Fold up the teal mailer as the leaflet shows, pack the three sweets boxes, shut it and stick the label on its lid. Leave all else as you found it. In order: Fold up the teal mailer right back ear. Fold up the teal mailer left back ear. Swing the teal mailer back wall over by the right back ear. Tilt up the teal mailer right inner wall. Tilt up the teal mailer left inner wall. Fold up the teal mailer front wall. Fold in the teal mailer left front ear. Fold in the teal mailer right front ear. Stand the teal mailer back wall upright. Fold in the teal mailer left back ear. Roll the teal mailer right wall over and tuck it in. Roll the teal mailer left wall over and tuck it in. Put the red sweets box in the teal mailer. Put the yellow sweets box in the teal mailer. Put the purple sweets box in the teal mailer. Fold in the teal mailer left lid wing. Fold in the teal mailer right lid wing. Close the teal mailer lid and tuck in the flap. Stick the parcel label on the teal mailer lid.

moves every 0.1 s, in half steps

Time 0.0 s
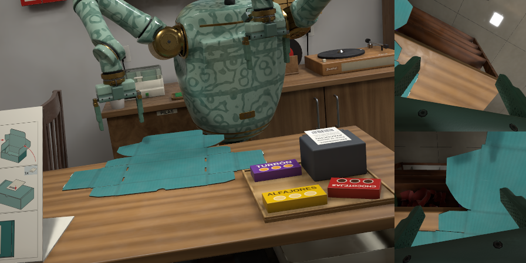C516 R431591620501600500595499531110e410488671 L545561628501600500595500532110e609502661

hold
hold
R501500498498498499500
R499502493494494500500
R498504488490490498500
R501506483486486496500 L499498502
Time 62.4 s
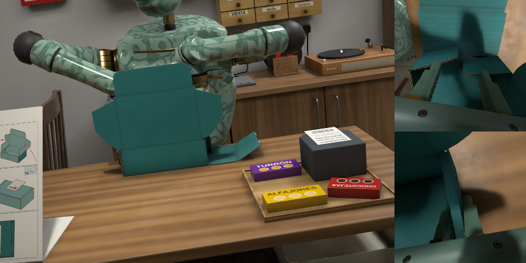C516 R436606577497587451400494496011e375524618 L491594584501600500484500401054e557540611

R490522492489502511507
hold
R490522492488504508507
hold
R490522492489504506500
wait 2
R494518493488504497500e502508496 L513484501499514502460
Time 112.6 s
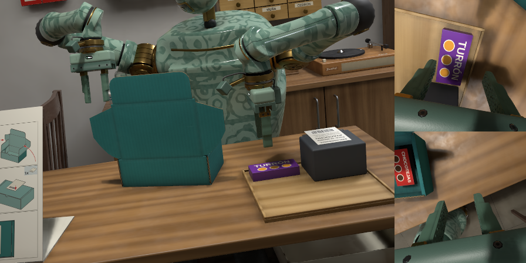C516 R423563586495597478401498514040e382516656 L528589535501600500492500600068e591526567

L520520478500494500500
L510508491
L503500499
hold
L499500502
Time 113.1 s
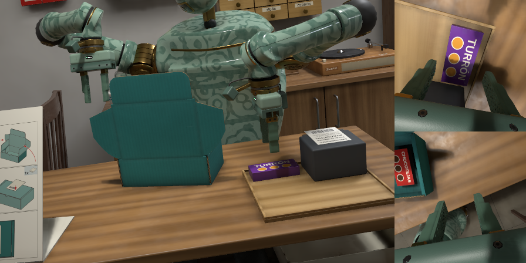C516 R423563586495597478401498514040e382516656 L530591532501600500490500600068e592528567

L500530500
L500568500
L502580501
L502564501
L501534503
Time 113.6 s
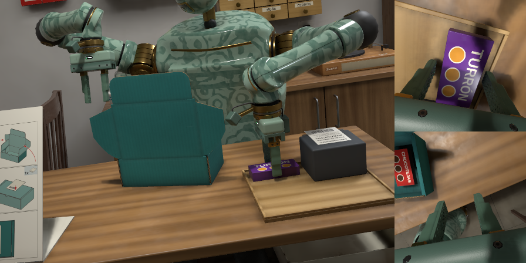C516 R423563586495598478401498514040e382516656 L530606532502600500491500600068e592535565

L499512502
hold
L500498500499500502496
hold
L502498501500500500496
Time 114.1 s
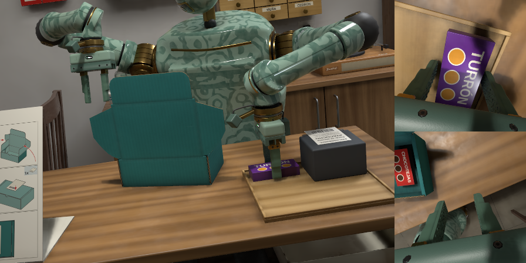C516 R423563586495597478401498514040e382516656 L530607532501600500490500600064e592536565

L500498500498500499496
L500500500498500499496
L499500502500500500496
L501498503500500500496
L500498500500500500496
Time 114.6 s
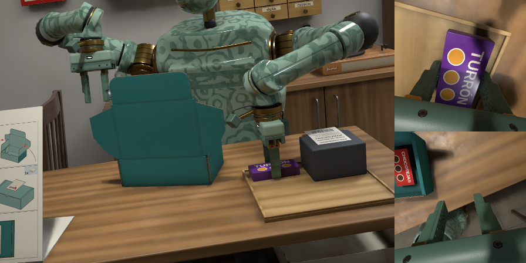C516 R423563586495598478401498514040e382516656 L530607532501600500490501600055e592536565

L500498500500500500496
hold
L501498503500500500496
L501498503500500500505
hold
L500498500
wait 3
L499466502
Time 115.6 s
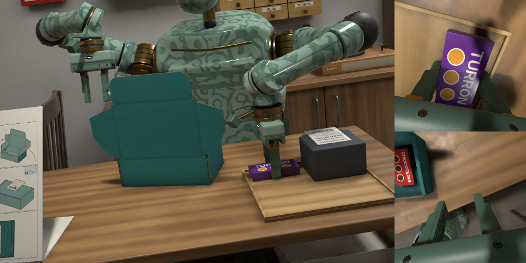C516 R423563586495597478401498514040e382516656 L530607532501600500490500600053e592536565

L499420502
L498390504
L494388510500502500500
L472416530500506500500
L448452556501510498500
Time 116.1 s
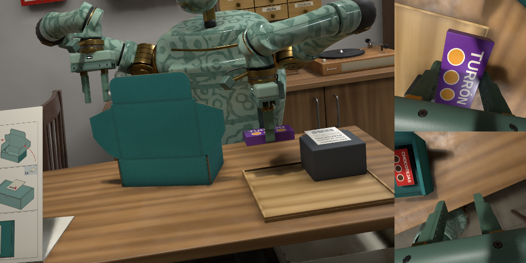C516 R423563586495597478401498514040e382516656 L529586533501600499491501600053e592525568

L429478572501514498500
L418484576500516500500e448478494
L414486576501516503500e438478493
L412488574499514502500e431484493
L410494564500516500500e423492492
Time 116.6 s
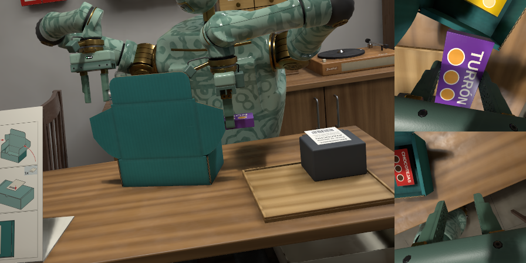C516 R423563586495597478401498514040e382516656 L507580553501600499505501600053e577519566

L406500549502516501500e410498492
L397506528502516501500
L391516511499514502500
L389522497499514502500
L387522489499516502500
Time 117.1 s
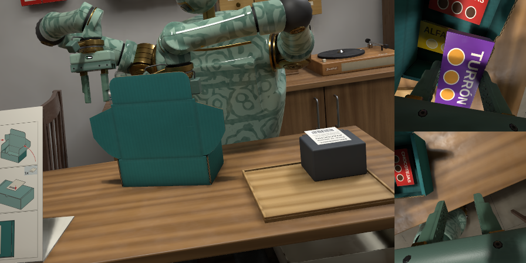C516 R423563586495598478401498514040e382516656 L480582559502600499519500598053e551521566

L419516492499512502500
L463508495
hold
hold
hold
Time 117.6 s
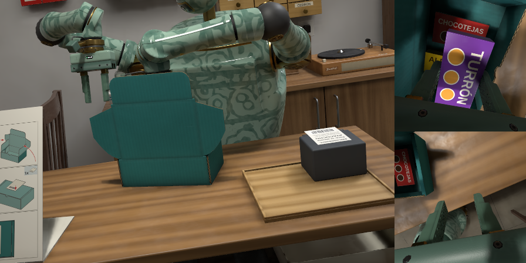C516 R423563586495597478401498514040e382516656 L470585558501600499524501597053e541523567

hold
L500532500
L502564501
L502574501
L500558500
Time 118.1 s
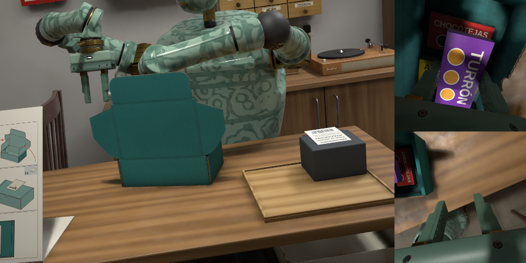C516 R423563586495598478401498514040e382516656 L470595558501600499524500597053e540529565

L501542503
L501528503500500500510
L501514503
L500504500
hold
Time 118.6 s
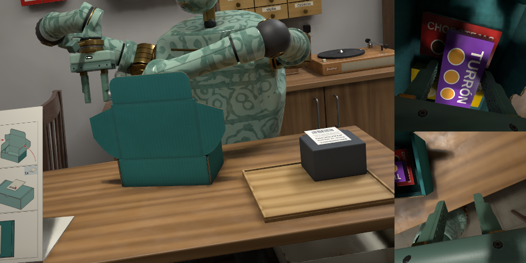C516 R423563586495597478401498514040e382516656 L470602558501600499524500597063e540533564

hold
hold
L499466502
L499434502
L501416503
R502496496500494500497 L506416502500500500496
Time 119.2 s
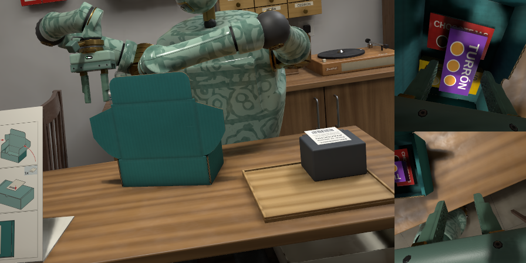C516 R423563586495597478401498514040e382516656 L469591558501600499524501597063e540527566

R502490468505466504500 L526410506
R506480440510434506497 L548404509501500503496
R508476423514416508500 L565404506
R510474420512412507500 L571410497503500503496
R507474421508410506500 L576426480503500503500
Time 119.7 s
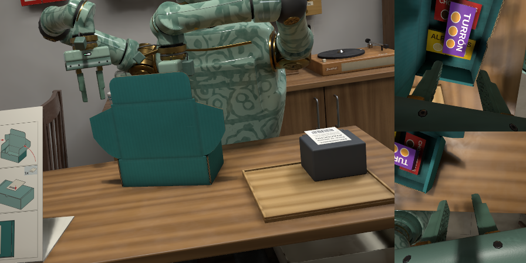C516 R424559571500599487409494460034e390511642 L481568559499600500524500597051e554514569

R507474422509410504500 L582440461503500503496
R507476422508412501500 L584452444
R508480423506414500500 L579458431502500501496
R517494433504426500500 L555462417501500503500
R525508445503442499500 L530470408501500503496
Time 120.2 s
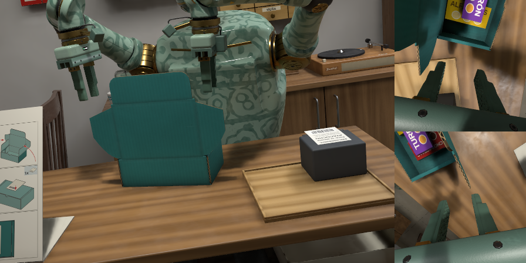C516 R427554551504600498462500408034e407510623 L501555544495600502524499597043e569510570

R520510467501468498500 L498488417
R507504488500488500500 L479504432500500500495
L479508463
L490504487
hold
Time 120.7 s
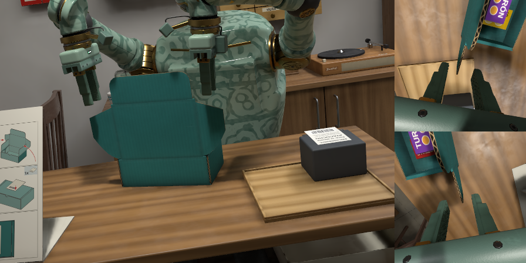C516 R430555547505600500475501403034e412512618 L499554530495600503524498597034e560512569

hold
hold
L499500502
R499498502 L499500502
L499500502
hold
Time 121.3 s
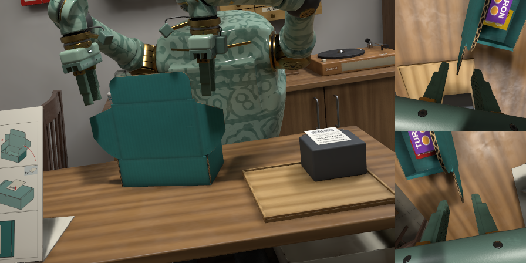C516 R430555547505600500475501403034e412512618 L499554530495600503524499597034e560512569

R499498502
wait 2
R504522502500498500496 L499522502500500500496
R506546500 L498546504502498501500
R506558500503498499500 L499558502
R506552500503496499470 L499552502503498499470
